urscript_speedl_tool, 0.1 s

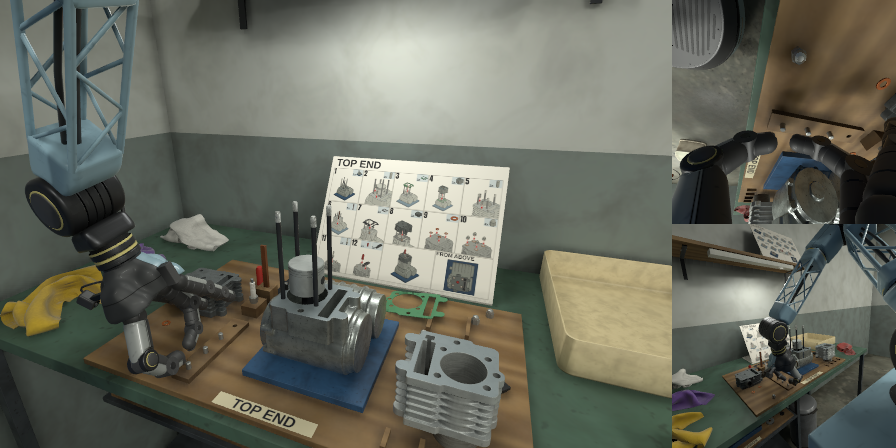R -239 393 484, 36 93 3, 13 -8 99, 14, tips 0 -20 158, 30 125 157, 0 17 161, -30 125 157. Base. Camera 442, 0 35 94, 100 1 0

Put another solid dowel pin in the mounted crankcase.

speedl(in_tool([0.023, 0.004, 0.044, 0.00, 0.00, 0.00]), a=5)
rq_move(231)
set_thumb([0.000, 0.000, 0.000])
set_index([0.000, 0.000, 0.000])
set_middle([0.000, 0.000, 0.000])
set_ring([0.000, 0.000, 0.000])
set_base([0.000, 0.000, 0.00])
